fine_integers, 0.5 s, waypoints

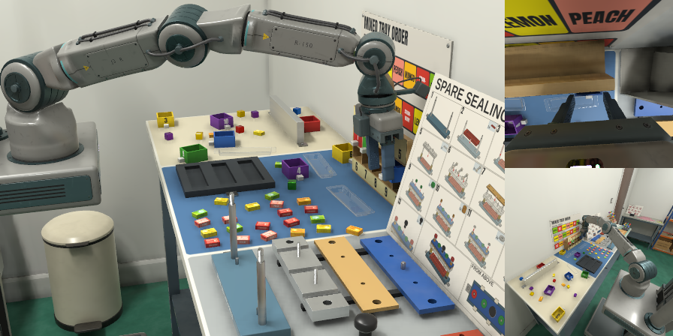R 703 -354 92, 9 0 -100, 4 -100 0, 53. Base. Camera 205 -1472 558, 20 91 -36, 97 -22 -3
70283,-35392,9243,31361,597,1459,5305,0,0,0

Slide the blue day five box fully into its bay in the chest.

70356,-35465,9176,31381,603,1431,2205,-1,0,-2
